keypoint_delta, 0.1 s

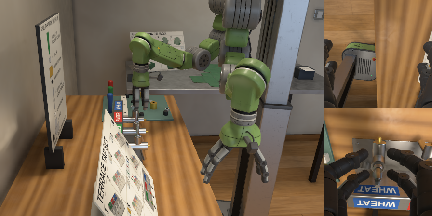R -69 502 1203, -1 100 2, 19 3 -98, 26, tips 18 -21 147, 18 21 147, -18 21 147, -18 -22 147. L 203 460 673, 0 100 0, -100 0 -7, 126, tips 18 74 147, 18 -74 147, -18 -74 147, -18 74 147. Base. Camera 648, 2 39 92, 100 -4 0

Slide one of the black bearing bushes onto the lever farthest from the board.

R500498500499499504501500495t500500500i500501500m500501500r500499500 L500500500 B500500500
